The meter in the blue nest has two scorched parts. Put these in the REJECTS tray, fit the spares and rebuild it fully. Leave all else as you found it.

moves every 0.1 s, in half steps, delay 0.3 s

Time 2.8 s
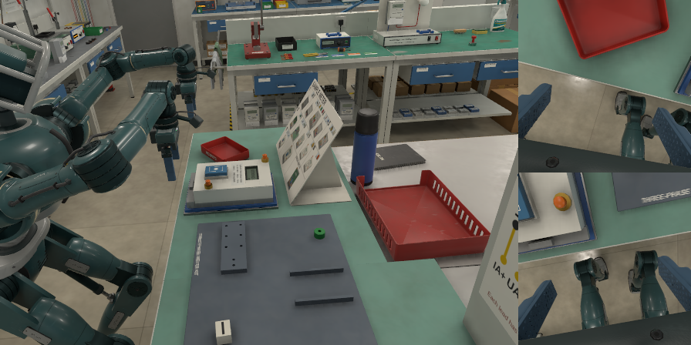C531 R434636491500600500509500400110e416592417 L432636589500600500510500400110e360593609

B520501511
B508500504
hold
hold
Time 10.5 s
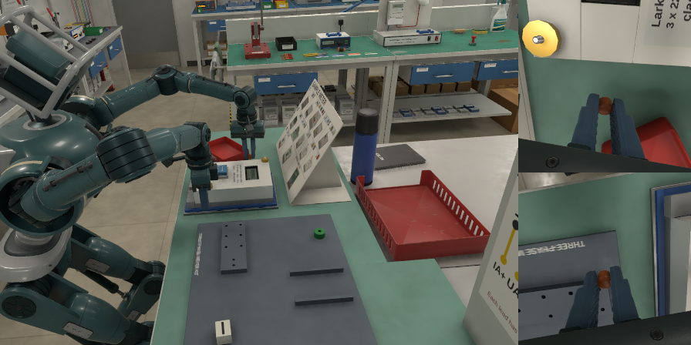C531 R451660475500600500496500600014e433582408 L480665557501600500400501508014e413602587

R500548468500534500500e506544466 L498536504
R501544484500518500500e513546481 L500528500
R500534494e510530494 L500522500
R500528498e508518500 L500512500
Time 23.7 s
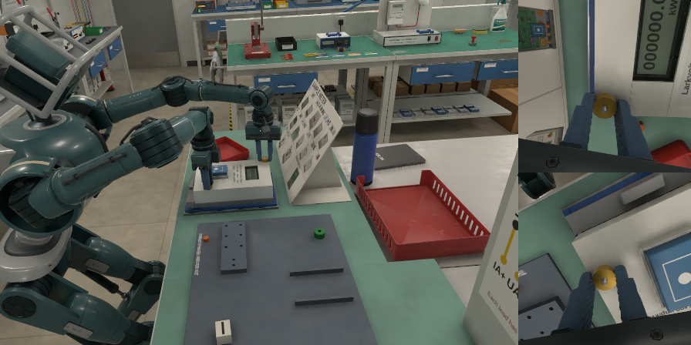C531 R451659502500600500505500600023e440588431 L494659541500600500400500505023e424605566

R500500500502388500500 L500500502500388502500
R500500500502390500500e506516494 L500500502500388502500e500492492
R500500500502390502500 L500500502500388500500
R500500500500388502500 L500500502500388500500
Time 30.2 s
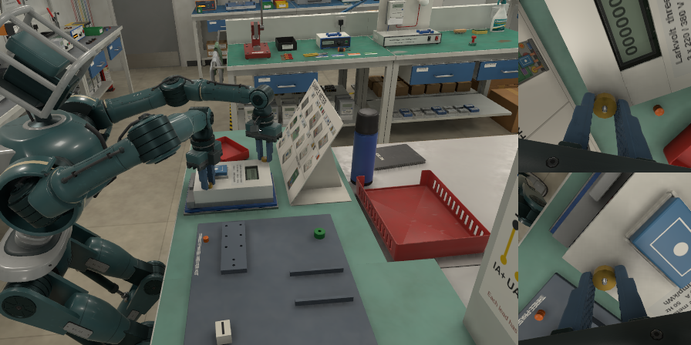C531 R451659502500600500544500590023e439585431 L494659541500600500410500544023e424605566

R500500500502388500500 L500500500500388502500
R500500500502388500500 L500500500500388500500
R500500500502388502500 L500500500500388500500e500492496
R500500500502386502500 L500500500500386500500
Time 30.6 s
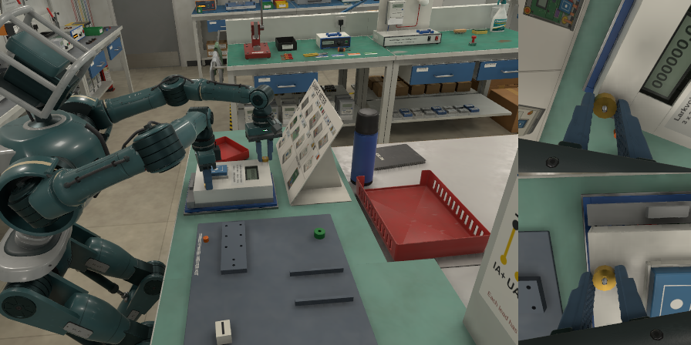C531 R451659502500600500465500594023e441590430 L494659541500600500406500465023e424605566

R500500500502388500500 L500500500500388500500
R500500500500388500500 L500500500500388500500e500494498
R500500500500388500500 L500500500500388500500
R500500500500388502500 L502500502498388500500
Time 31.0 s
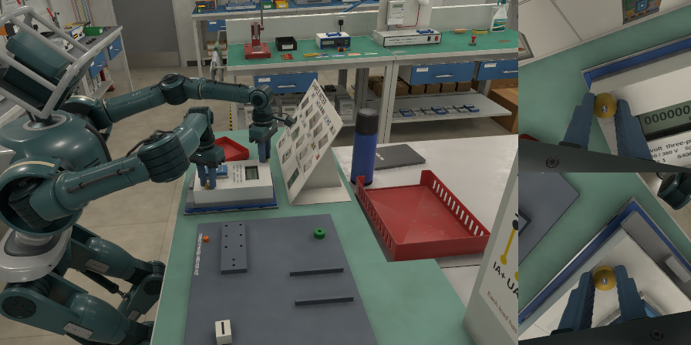C531 R451659502500600500408500540023e443595429 L494659541500600500461500408023e423603566

R500500500500388502500e504512498 L502500502498388500500e500492494
R500500500500388502500 L502500502500388500500
R500500500500388502500 L502500502500388500500
R500500500500390502500 L502500502500388500500e498492498
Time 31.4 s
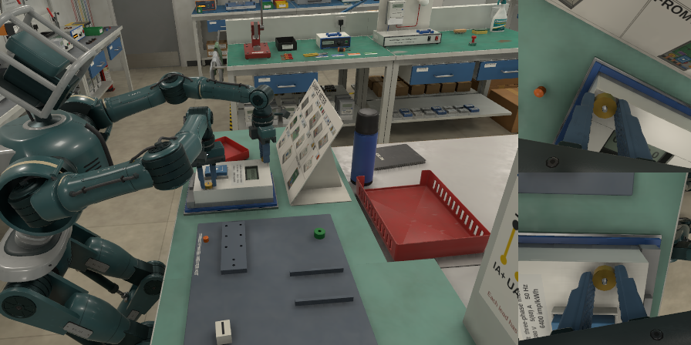C531 R451659502500600500408500462023e444599428 L494659541500600500539500408023e423603565

R500500500500388502500 L502500502500388500500
R500500500500388500500 L502500502500388500500
R500500500500388500500 L502500502500386500500e498490494
R500500500500388502500 L502500502500386500500
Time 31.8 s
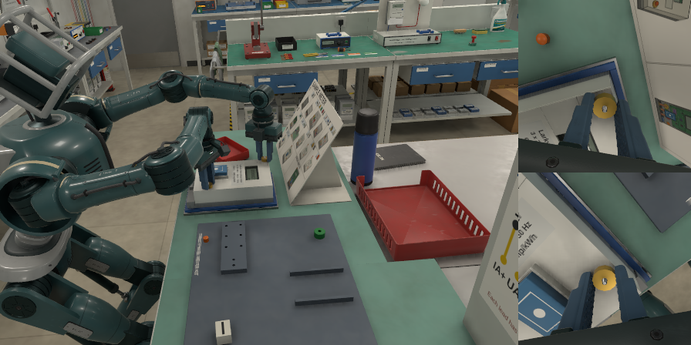C531 R451659502500600500463500407023e445602428 L494659541500600500593500464023e423601564

R500500500500388502500 L502500502500388500500
R500500500500394500500e500504498 L502500502500396500500
R500500500502432500500 L502500502500432500500
R500498500500472500510 L502498502500472500510
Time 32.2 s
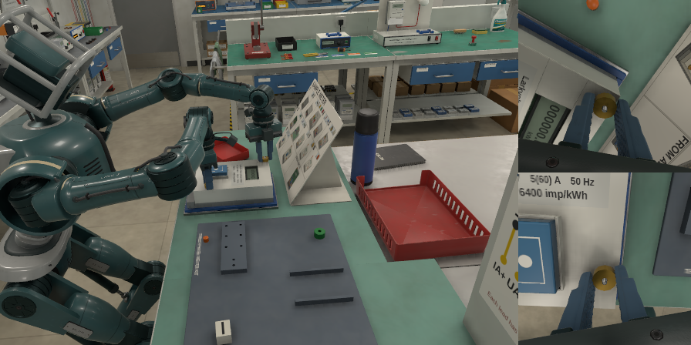C531 R451659502500600500541500409023e445605428 L494659541500600500591500542023e423599563

R500498500500494500508 L502498502500496500508
hold
hold
R500500502500508502500 L498500500500508500500
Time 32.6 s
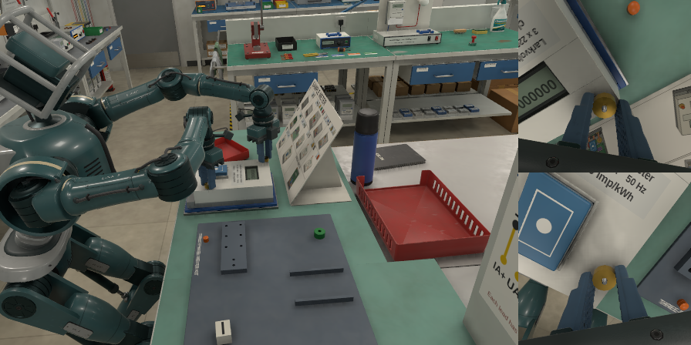C531 R451659502500600499574499433029e445606428 L494658541500600500566500575029e423599563

R500500502500546500500 L498500500500544500500e500496500
R498502500500586500500 L500500500500584500500
R498500500500608500500 L500500498500608500500
R500500500500612500500 L500502500500612500500
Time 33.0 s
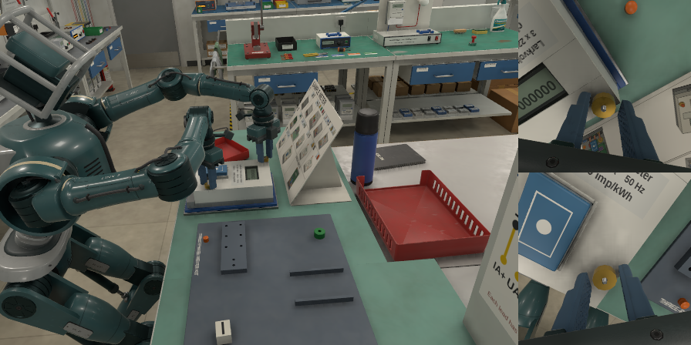C531 R451659502500600500571500429031e445606428 L494658541500600500571500571031e423599563

R502500500500612500500 L500502502500612500500e500504502
R500500500500610500500 L500502500500610500500
R500500498500612500500 L500498498500612500500
R500500500498612500500e496480502 L500500500500612500500
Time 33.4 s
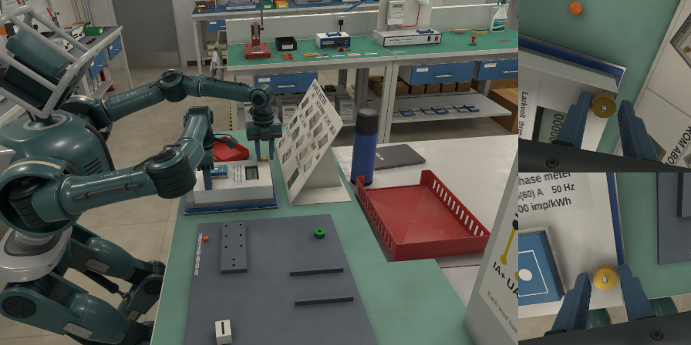C531 R451659502500600500502500400031e445604428 L494658541500600500600500503031e423600564

R500500500498612500500 L500500502500612500500
R500500500500612500500 L500500500500612500500e500506502
R500500500500612500500 L500502500500612500500
R500500500500612500500 L500500498500612498500
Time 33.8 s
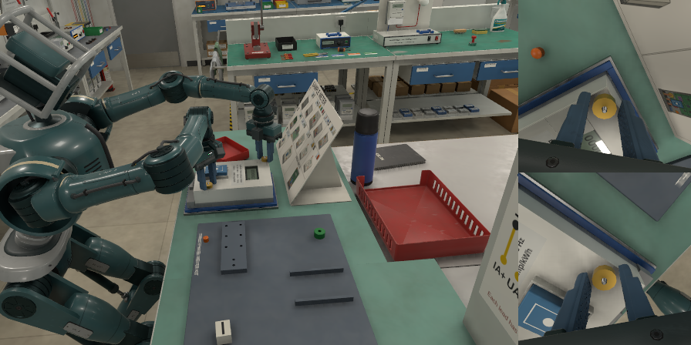C531 R451659502500600500430500429031e444601428 L494658541500600500572500430031e423601565

R500500500500612500500 L500500500500612498500e500502504
R500500500500612500500e492474502 L500500500500612500500
R500500500500612500500 L500500500502612500500
R500500500498612500500 L498500500500612500500
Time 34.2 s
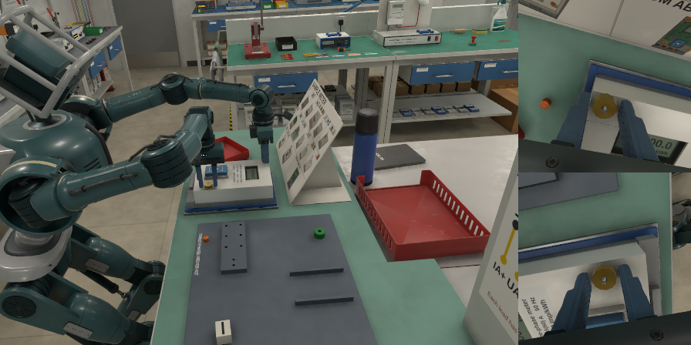C531 R451659502500600500400500501031e444598428 L494658541500600500499500400031e423603565

R500500500498612500500 L500500500500612500500e500506502
R500500500498612500500 L500500500500612500500
R500500500500612500500 L500500500500612498500
R500500500500612500500 L500500500500612500500e498504502
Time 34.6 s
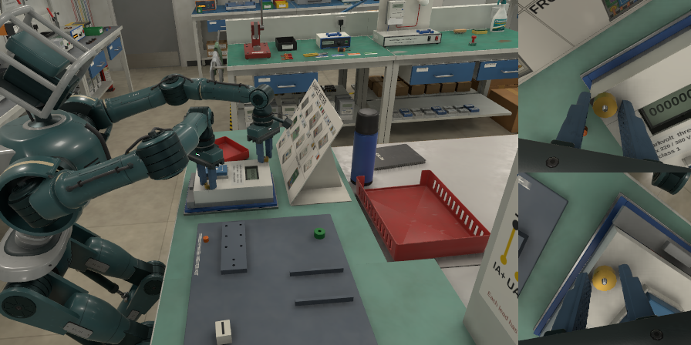C531 R451659502500600500432500573031e442593429 L494658541500600499427499431031e423604566

R500500500500612498500 L500500500500612500500
R498500500498612500500 L500500498500612500500
R500500500498610500500 L500502500500610498500e502502502
R502500500500612500500 L500502500500612498500
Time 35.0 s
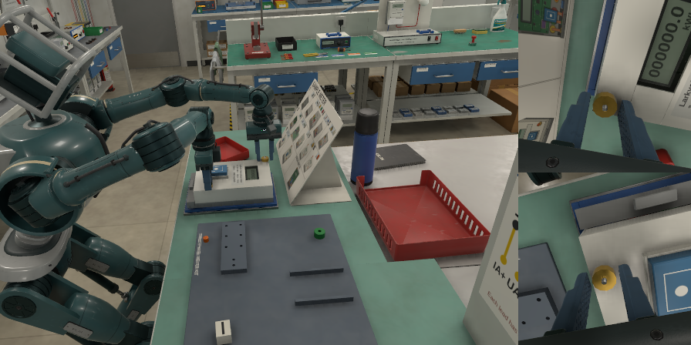C531 R451659502500600500506500600031e441589430 L494658541500600500400500505031e424605566

R500500500500612500500 L500498500500612498500
R500498500500604500500e483468513 L500500500500606500500
R500500500498566500500 L500500500500568500500
R500500500500526500500 L500500500
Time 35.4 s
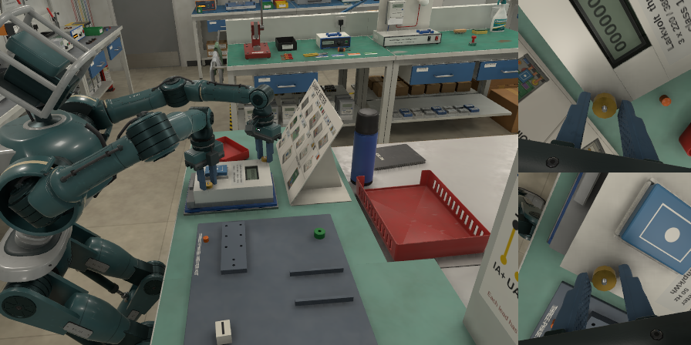C531 R451659502500600500576500565031e438584432 L494658541500600500434500576031e424606566

hold
R500500500500500500469 L500500500500500500469
hold
L500500500
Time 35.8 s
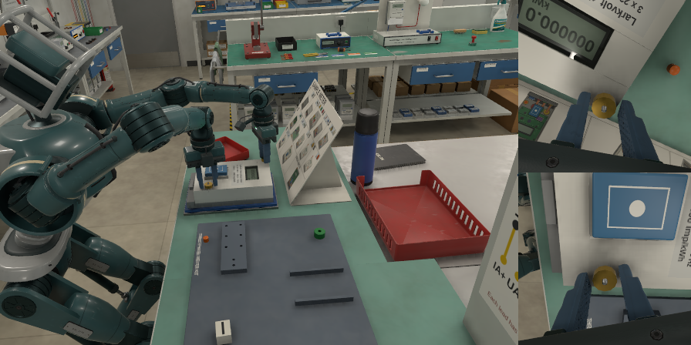C531 R451659502500600500595500530031e436580433 L494658542500600500469500595031e424607567

hold
hold
hold
R500500500500456500500 L500500500500454500500e502492496
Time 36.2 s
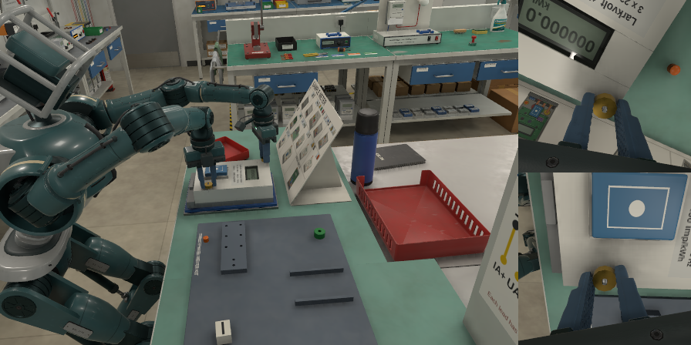C531 R451659502500600500595500530023e436580433 L494658541500600500469500595023e424607567

R500500500500410500500 L500500500500410500500
R500500500500390500500 L500500500500390500500
R500500500502388500500 L500500500500388500500
R500500500502388502500 L500500500500388502500e500492494
R500500500500388502500 L500500500500388502500
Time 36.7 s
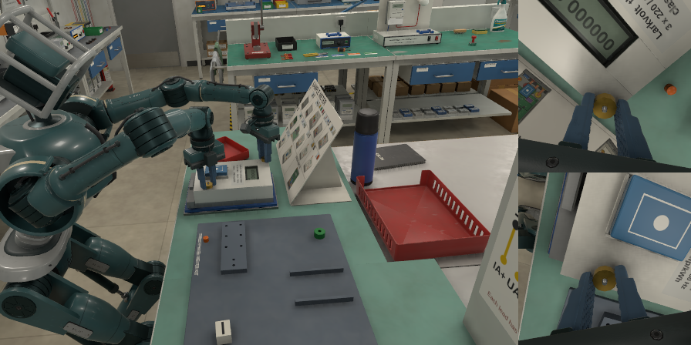C531 R451659502500600500576500565023e437582432 L494658541500600500434500575023e424606567

R500500500500388500500 L500500500500388500500
R500500500500388500500 L500500502500388500500
R500500500502390500500 L500500502500388502500e500492494
R500500500502388500500 L500500500500388502500
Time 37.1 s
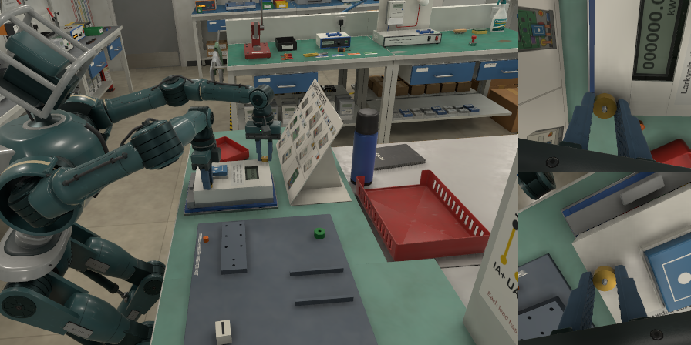C531 R451659502500600500505500600023e440588430 L494658541500600500400500504023e424605566

R500500500500386500500e506518498 L500500500500388500500
R500500502500388500500 L500500500500388500500
R500500502502388502500 L500500502500386502500e500494494
R500500502502388502500 L500500500500388502500
